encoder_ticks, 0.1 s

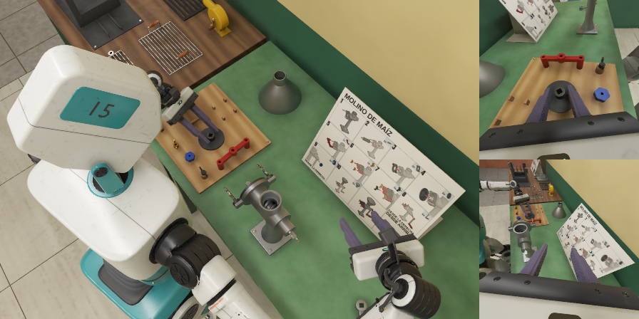R joints -29 71 76 97 -60 104 -41, 341 -468 1157, 49 59 -64, 77 -64 0, 60. L joints 25 45 -34 100 -89 68 -60, 444 117 835, 7 -75 -66, -100 -9 0, 42. Torso joints 362. Base. Camera -42 -536 2096, 33 36 -88, 62 -78 -9
1715,2858,2914,3150,1368,3234,1577,60,2334,2555,1662,3182,1039,2825,1363,42,362,0,0,2048

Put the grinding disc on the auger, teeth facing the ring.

1715,2858,2914,3150,1368,3233,1577,60,2334,2555,1662,3182,1039,2825,1363,2,362,0,0,2048
